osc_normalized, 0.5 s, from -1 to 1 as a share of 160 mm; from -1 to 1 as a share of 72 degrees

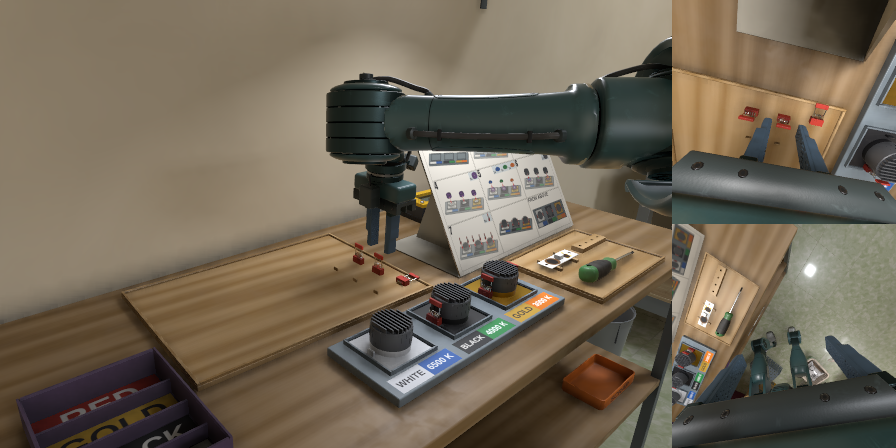R 399 -119 312, 0 0 -100, 0 -100 0, 110. L 384 508 68, 1 0 -100, -73 -69 -1, 34. Base. Camera -494 521 447, 93 7 -37, 8 -100 1

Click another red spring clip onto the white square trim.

[0.000, 0.000, 0.000, 0.000, 0.000, 0.000, -1.00, -0.011, 0.005, -0.232, 0.000, 0.000, 0.000, 0.43, 0.000, 0.000, 0.000]
